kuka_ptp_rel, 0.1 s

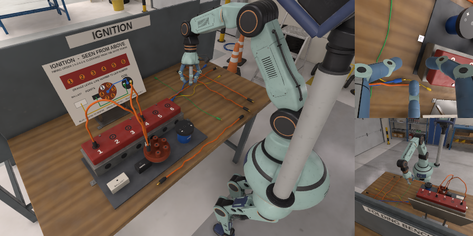R joints 14 27 83 12 78 -87, 476 -75 1042, -20 23 -95, 39 91 14, 42, tips 0 -29 146, 25 15 147, -25 15 147. Torso joints 275. Base. Camera 4 670 1621, 43 -58 -69, -80 -60 1

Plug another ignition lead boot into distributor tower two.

PTP_REL {A1 2.30, A2 -0.72, A3 1.82, A4 -0.36, A5 -1.15, A6 1.30}
GRIP(42.5)
